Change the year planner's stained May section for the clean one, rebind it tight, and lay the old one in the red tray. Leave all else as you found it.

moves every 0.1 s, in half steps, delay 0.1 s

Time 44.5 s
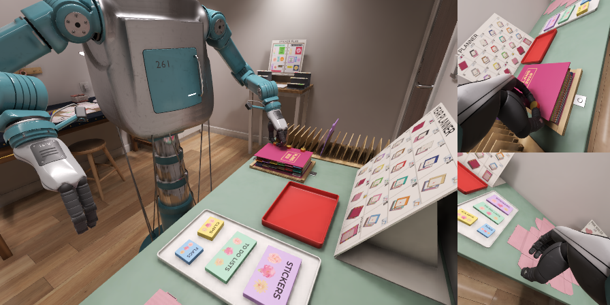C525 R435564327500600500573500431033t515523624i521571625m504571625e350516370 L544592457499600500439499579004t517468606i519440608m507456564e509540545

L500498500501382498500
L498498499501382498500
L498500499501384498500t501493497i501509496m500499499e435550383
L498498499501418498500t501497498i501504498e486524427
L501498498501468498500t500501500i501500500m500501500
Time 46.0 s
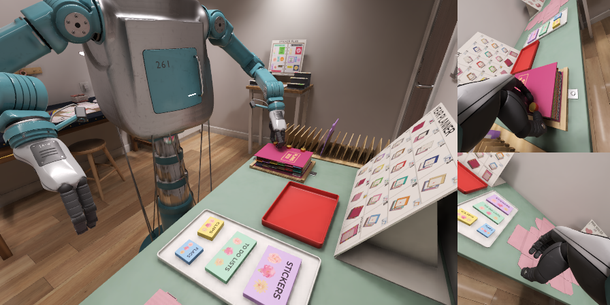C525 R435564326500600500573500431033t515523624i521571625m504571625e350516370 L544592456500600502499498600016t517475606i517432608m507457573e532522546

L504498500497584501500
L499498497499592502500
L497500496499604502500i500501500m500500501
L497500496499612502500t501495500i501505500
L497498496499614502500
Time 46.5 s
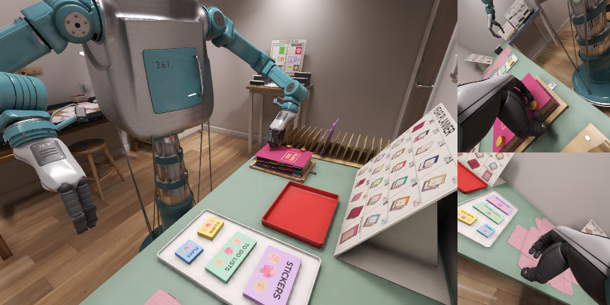C525 R435564327500600500573500431033t515523624i521571625m504571625e350516370 L544592456500600500577500564014t517474606i517433608m507457574e540524531

L496498498502614501500t500496500i500505500
L498500499503614499500t500498500i500505500
L498500499503586499500i501505500
L500500500503540499500t500498500i500503500
Lt500497500i500500499
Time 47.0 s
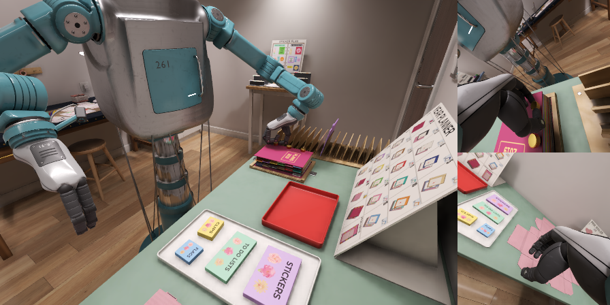C525 R435564326500600500573500431033t515523624i521571625m504571625e350516370 L543592455499600500599501490007t518469607i518439609m507457574e544527512

Lt500499499i501503498m500500499
L500500500500500500500t500496497i501507496m500500497
L500500500t501493496i502510495
L502500501500490500500m500500497
L502500501500450500500t501492497i502510496m500500497
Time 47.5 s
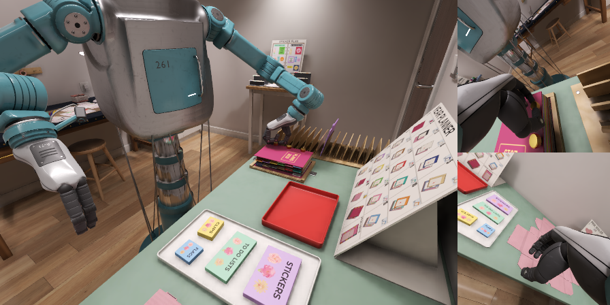C525 R435564326500600500573500431033t515523624i521571625m504571625e350516370 L543592455500600500600500492005t518468606i518440608m507457571e544527512

L502500501500408500500m500500497
L502500501500388500500m500500497e484484596
L501500503500386500500m500500497
L501502503500386500500
L501502503500386500500m500500497
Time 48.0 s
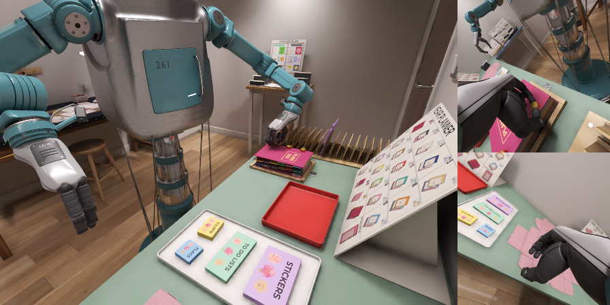C525 R435564326500600500573500431033t515523624i521571625m504571625e350517370 L544592455500600501565499576004t517468606i519440608m507457567e539523535

L501502503500392500500e472476569
L497502501497402501500e455506554
L496500500497404501500m500499498e422550543
L496502500498400499500e395582526
L496502500500392500500
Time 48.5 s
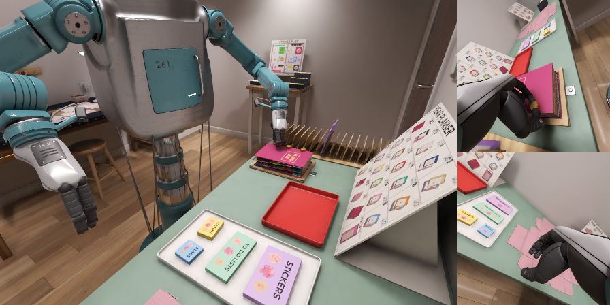C525 R435564327500600500573500431033t515523624i521571625m504571625e350516370 L544592456499600500488499599005t517468606i519441608m507456563e529524547

L497500501500386500500
L497500501500384500500
L497500501501384498500
L497500501501382498500
L496502500503382499500e420556378
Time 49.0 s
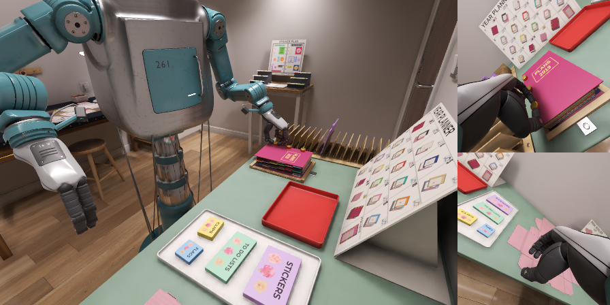C525 R435564327500600500573500431033t515523624i521571625m504571625e350516370 L544592457499600500409499542005t517468607i519440608m507456563e497550537

L496500498503410499500t501496498i500505498e475530413
Lt499500500i500501500
L501502498500516500500t500501500i500499500
L501502498500570500500t500502500i500498500e548470582
L503500499500602500500t500503500i500498499
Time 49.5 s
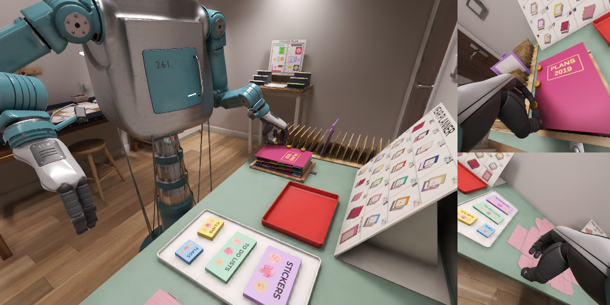C525 R435564326500600500573500431033t515523624i521571625m504571625e350516370 L544592457500600500401500515007t517469607i518438609m507456563e491555527

L503500499500612500500t500503501i500498500
L501500498499614502500t499507500i499493500m500501504
L497500496499616502500t500505500i499494500m500500506
L499500497498610504500t500502499i499496499m500500506
L503498499498602504500m499500506
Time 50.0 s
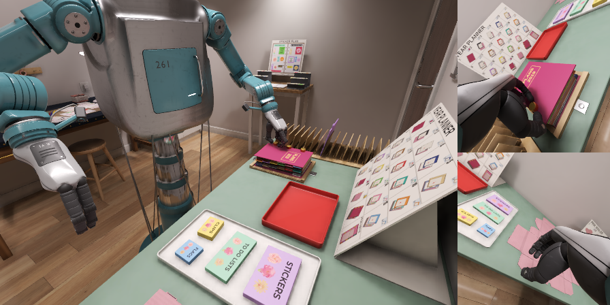C525 R435564327500600500573500431033t515523624i521571625m504571625e350516370 L544592456500600501462499593017t517476607i517432608m507456568e521531548

L504498500499594502500m499500505
L504498500499588502500m500500504
L503500499499586502500
L501500498497590501500t501495500i501505500
L497498496499602502500
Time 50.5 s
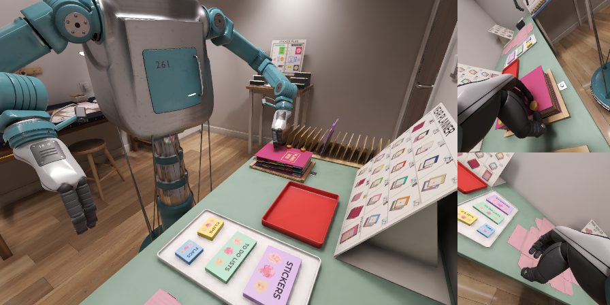C525 R435564327500600500573500431033t515523624i521571625m504571625e350516370 L544592456501600501542499591015t517474606i517433608m506456574e537521540

L497498496499610502500i501505500
L497498496499614502500t500498500i500505500
L496500498500614500500i500505500
L496500498502614501500t500498500i500505500
L498500499503594499500t500501499i500501499
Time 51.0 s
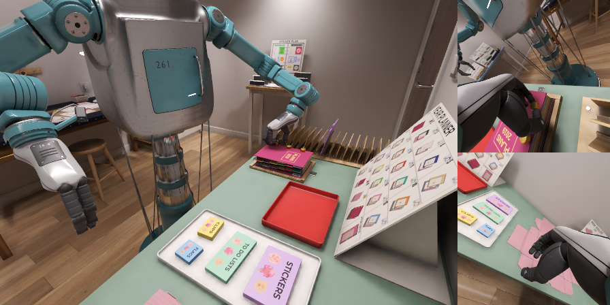C525 R435564327500600500573500431033t515523624i521571625m504571625e350516370 L543592455499600499599501512007t518470607i518440608m507456574e543527517

L500500500503550499500t500497498i501503498m500500499
L502500501503494499500t500493497i501507496m500500497
L504500502503438499500t501492497i502508496
L503500504501400498500t500494497i501507496m500500497e487490584
L503500504500386500500t501494497m500500497
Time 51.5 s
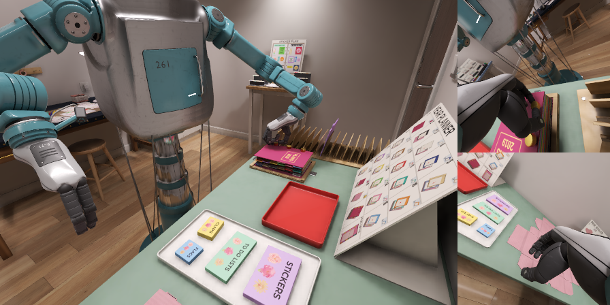C525 R435564326500600500573500431033t515523624i521571625m504571625e350516370 L544592455500600500596500529005t517468606i518440607m507456571e542526521

L501500503500384500500m500500497
L501500503500384500500i502508496m500500497
L501500503500388500500m500500497
L499500502500396500500e471480566
L496500500497402501500i501508496m500500497e447516552
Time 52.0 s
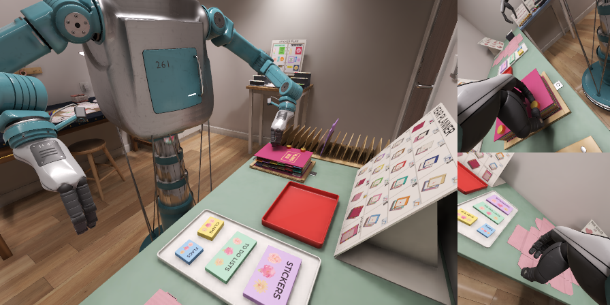C525 R435564326500600500573500431033t515523624i521571625m504571625e350516370 L545592456500600502526498597004t517467606i519440607m507456566e536520543

L494500499497402501500e412560541
L494500499498396499500
L496500498498390499500m500499498e373604493
L498500499499386497500
L497500501499382497500
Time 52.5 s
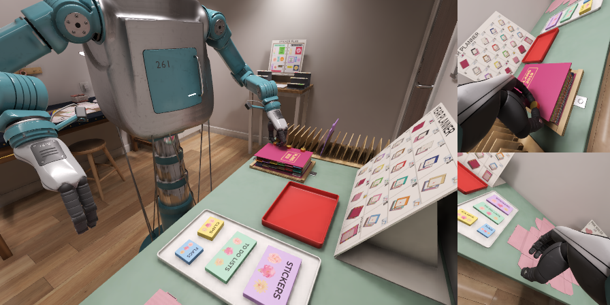C525 R435564327500600500573500431033t515523624i521571625m504571625e350516370 L544592457499600500437499578005t517467606i518440607m507455563e508542545

L498500499501382498500
L498500499500382500500e393570379
L496500498500386500500t502495498i501507497e446544389
L497498496501424498500t501498499i501503499e488520430
L499498497501474498500t500501500i501500500
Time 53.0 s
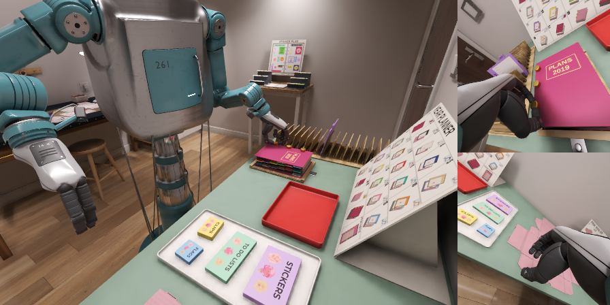C525 R435564326500600500573500431033t515523624i521571625m504571625e350516370 L544592457499600500400499498005t517467606i518440607m507455562e487556523

L502500496501532498500i500499500
L504500497501580498500t500502500i499499499e557464591
L504500497500606500500t500503500i499498499
L503500499499612502500t499505500i499495500m500500501
L501498498497612501500t499507501i499494500m500501505
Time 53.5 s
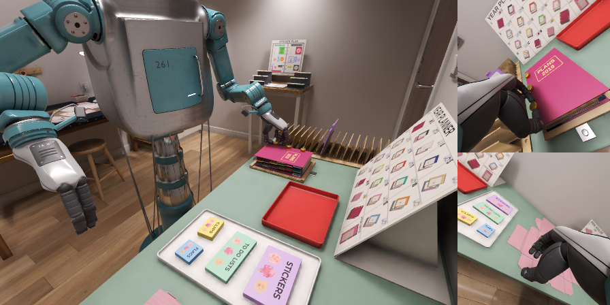C525 R435564327500600500573500431033t515523624i521571625m504571625e350516370 L544592456500600501418499558011t517472606i518436607m507455563e503546540

L499498497497612501500t500504500m500502507
L499498497498608504500t501501500m500502507
L503498499498600504500m500500506
L504498500499594502500m500499504
L506498501499588502500m500499503
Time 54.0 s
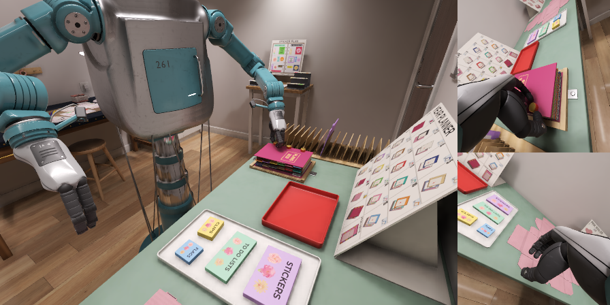C525 R435564326500600500573500431033t515523624i521571625m504571625e350516370 L544592456500600501491499600016t517475606i517432607m507457572e528525547

L503498499499586502500
L499500497499594502500
L497500496499606502500t500498500i500502501
L497498496499612502500t501495500i501504501
L497498496499612502500i501505500
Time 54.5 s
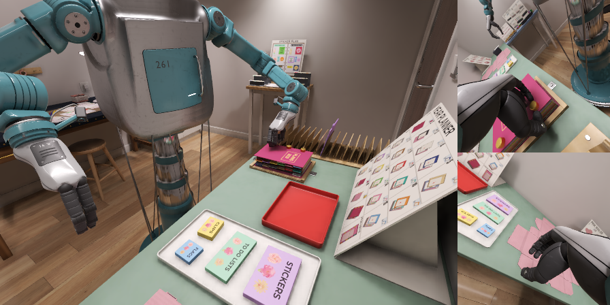C525 R435564327500600500573500431033t515523624i521571625m504571625e350516370 L544592456500600500571499570015t517474607i517433608m507456574e539523535

L497500496500612500500t500496500i500505500
L498500499500608500500t500498500i500505500
L498498499502572501500t500498500i500505500
L500498500503530499500t500502500i500501500
Lt500499498i501503498m500500499
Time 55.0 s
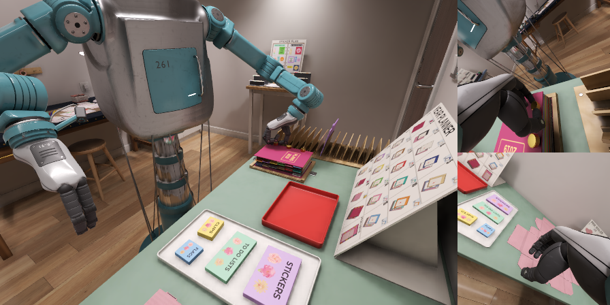C525 R435564326500600500573500431033t515523624i521571625m504571625e350516370 L543592455499600499600501495007t518470607i518439609m507456574e544527513

Lt500495497i501506496m500500497
L500502500500494500500t501492496i502509495
L503500499500458500500m500500497
L502500501500416500500t501492497i502510496m500500497
L502498501500394500500m500500497e484486590
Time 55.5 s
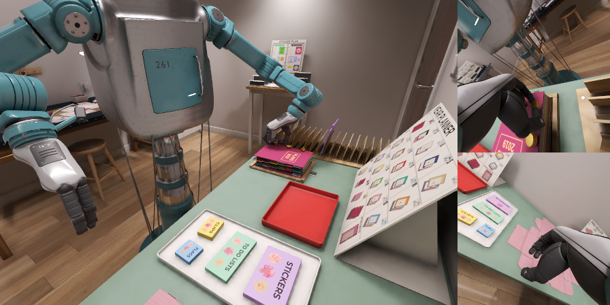C525 R435564326500600500573500431033t515523624i521571625m504571625e350516370 L544592455500600500597500524005t518468606i519440608m507456570e542527520

L502498501502388501500m500500497
L501498503502386501500m500500497
L503498504500386500500
L501498503498392499500m500500497e469476571
L497498501498400499500e449510556
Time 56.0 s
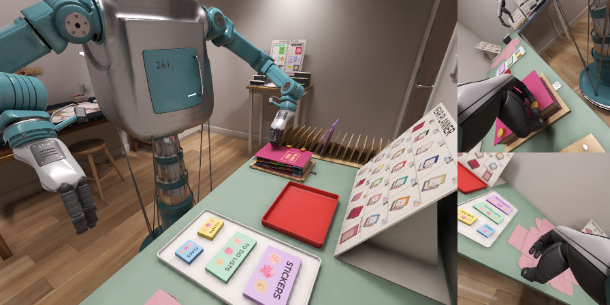C525 R435564327500600500573500431033t515523624i521571625m504571625e350516370 L545591456500600501531499595004t518468606i519440608m507456565e536520542

L496498498497402501500e414558541
L496500500497396501500m500499498e387590524
L497500501498390499500
L497500501501386498500
L500498500501386498500
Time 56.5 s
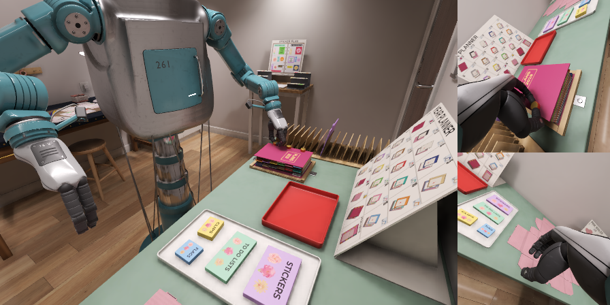C525 R435564327500600500573500431033t515523624i521571625m504571625e350516370 L544591456499600500449499586005t517468606i519441608m507455563e516536547

L497498501501386498500
L498498499501386498500
L496500498503386499500e426550379
L496498498503410499500e480526415
L499496497501454498500e513508464
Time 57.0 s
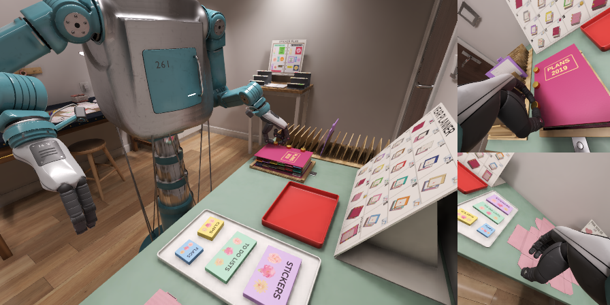C525 R435564326500600500573500431033t515523624i521571625m504571625e350516370 L544591457499600500400499496005t517468606i519440608m507455562e486557520

L499494497501486498500
L501492498
hold
hold
hold
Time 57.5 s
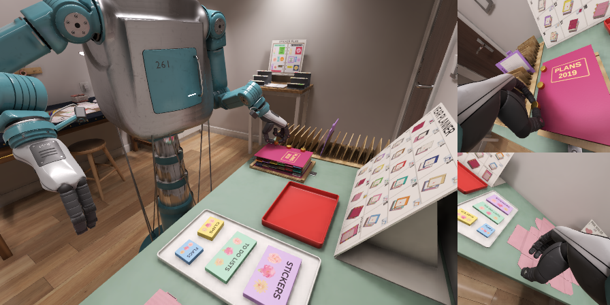C525 R435564327500600500573500431033t515523624i521571625m504571625e350516370 L544590457500600500400500490005t518468606i519440608m507455562e488557519

hold
L498492499500514500500
L499486502500528500500
L503490512500534500500e526484552
L504494520500536500500
L503498526500536500500
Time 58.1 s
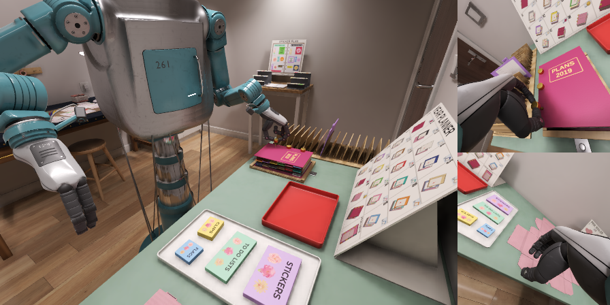C525 R435564327500600500573500431033t515523624i521571625m504571625e350516370 L544588459500600500401500513005t518468606i519440608m507455562e492554529

L502500528499536502500
L503500530499536502500
L504500529500536500500
L504506529500536500500
L503518526500534500500
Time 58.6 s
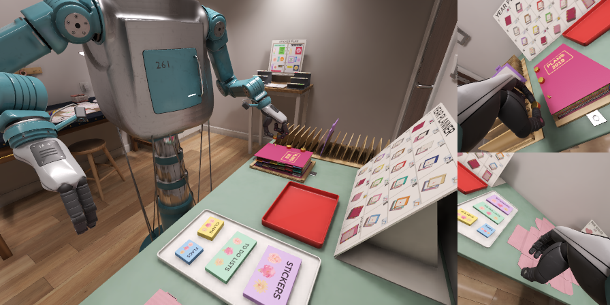C525 R435564327500600500573500431033t515523624i521571625m504571625e350516370 L545588466500600501411500545005t518468606i519440608m507455562e498544546

L500544518500522500500
L501566507
L499566502
L500550500
L500536500
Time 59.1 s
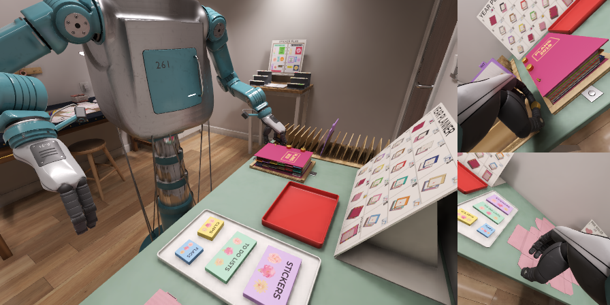C525 R435564326500600500573500431033t515523624i521571625m504571625e350516370 L545601469500600501416499553005t518468606i519440608m507455562e497542549

L500524500t501494497i501507496
L500512500t500498499i500503499
Lt500501500i500499500
Lt500502500i500499500
Lt500503500i500499499
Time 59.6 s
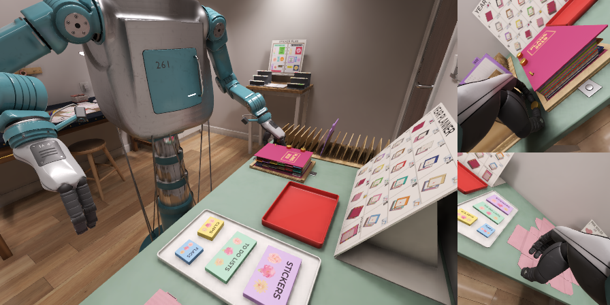C525 R435564327500600500573500431033t515523624i521571625m504571625e350516370 L545605469500600500415500553007t518469607i519439609m507455562e496544548

Lt500503500i500498499
Lt499505500i499493499m500500502
Lt499505500m500501506
Lt499502500m500502507
Lm500501507
